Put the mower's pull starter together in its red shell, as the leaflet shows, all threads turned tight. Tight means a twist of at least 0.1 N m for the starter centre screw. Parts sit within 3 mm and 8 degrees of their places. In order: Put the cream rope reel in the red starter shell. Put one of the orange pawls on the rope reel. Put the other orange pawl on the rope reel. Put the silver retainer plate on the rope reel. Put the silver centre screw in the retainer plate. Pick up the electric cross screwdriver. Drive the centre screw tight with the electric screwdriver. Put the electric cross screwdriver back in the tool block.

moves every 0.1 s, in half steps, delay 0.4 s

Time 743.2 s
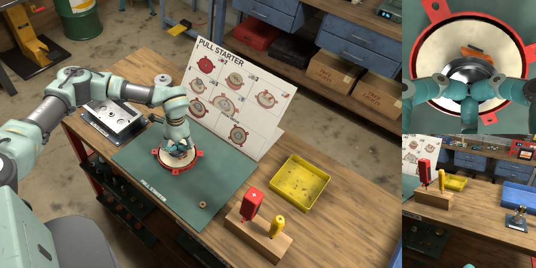C552 R533658216543512589581538456142t500418647i571541647m429541647e455697164 L486721410500600500491500600005t500510632i509495633m491495632e416651412

hold
Li495504497
Lm504502498
Lt500498499i496503498m503501498
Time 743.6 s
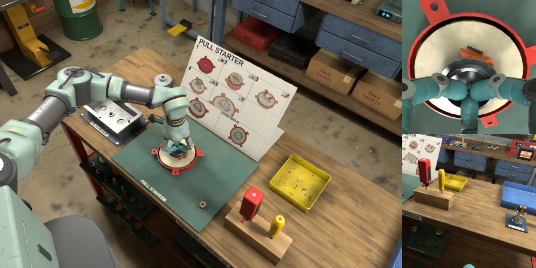C552 R533658216543512589581538456142t500418647i571541647m429541647e455697164 L486722410500600500491500600005t500510632i509495633m491495632e416652412

Lt500499499i499501499m501500499
Lt500501500i501500500m499500500
Lt500502500i502499500m498499500
Lt500504500i503498500m496498500
Li503498500m497498500
Lt500503500
hold
L498494498t500501501
L498480498m500499500
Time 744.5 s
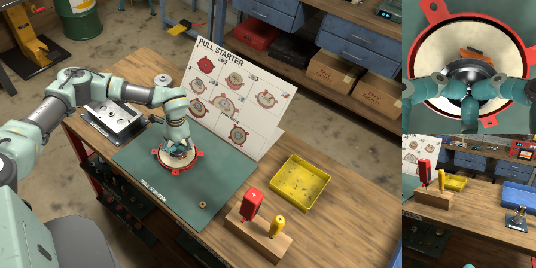C552 R533658216543512589581538456142t500418647i571541647m429541647e455697164 L486722410500600500491500600010t500513632i511494633m488494632e416652412

L498464500
L498456500
L498458500
L498472498
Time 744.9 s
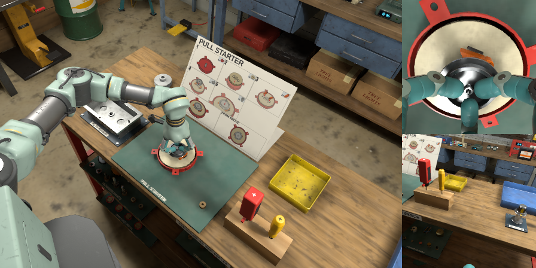C552 R533658216543512589581538456142t500418647i571541647m429541647e455697164 L486721410500600500491500600014t500515633i513493633m487493632e416651412

hold
hold
hold
Lm499500501
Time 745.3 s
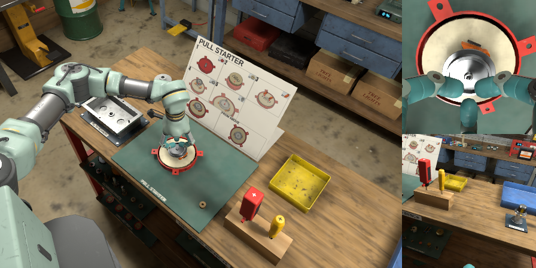C552 R533658216543512589581538456142t500418647i571541647m429541647e455697164 L486714410500600500491500600014t500515633i513493633m487492632e415648413

Lt500508506i507496506m493496507
Lt500525514i525486515m475486516
Lt500551516i544475516m456475516
Lt500554508i546473508m454474508
Lt500539501i537478499m463478499
Lt500522496i521488496m479488496
